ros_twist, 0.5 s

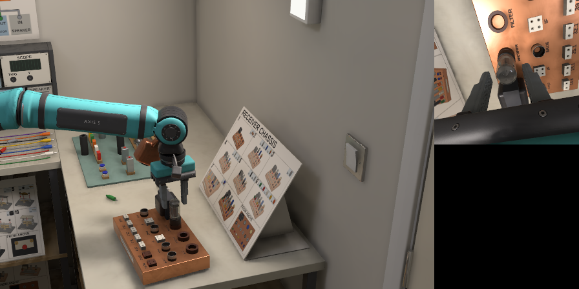R 157 -623 121, 0 -1 -100, -50 87 -1, 46. Base. Camera -1236 -869 948, 90 8 -42, 9 -100 0

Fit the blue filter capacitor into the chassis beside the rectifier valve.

twist: {linear: {x: 0.207, y: 0.052, z: 0.020}, angular: {x: 0.01, y: 0.00, z: -0.02}}
gripper: {position: 0.046}
cmd_vel: {linear: {x: 0.000, y: 0.000}, angular: {z: 0.000}}
